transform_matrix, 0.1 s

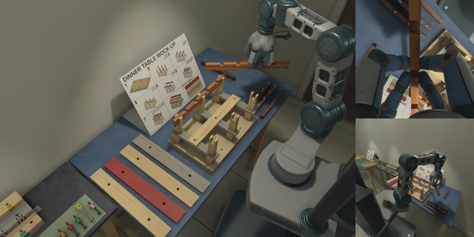R 328 -348 1076, 0 -1 -100, 28 96 -1, 19, tips 0 -19 156, 19 0 156, 0 19 156, -20 0 156. Base. Camera 162 686 1881, 30 -57 -76, -88 -47 0
matrix: -0.959 0.282 0.004 0.328 0.282 0.959 -0.008 -0.348 -0.006 -0.006 -1.000 1.076; gripper: 0.019; thumb: 0.000 -0.019 0.156; index: 0.019 0.000 0.156; middle: 0.000 0.019 0.156; ring: -0.020 0.000 0.156
base: 0.000 0.000 0.000

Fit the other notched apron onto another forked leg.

matrix: -0.994 0.112 0.000 0.329 0.112 0.994 0.000 -0.302 0.000 0.000 -1.000 1.077; gripper: 0.005; thumb: 0.000 -0.007 0.149; index: 0.001 0.000 0.145; middle: 0.000 -0.002 0.145; ring: 0.000 0.000 0.145
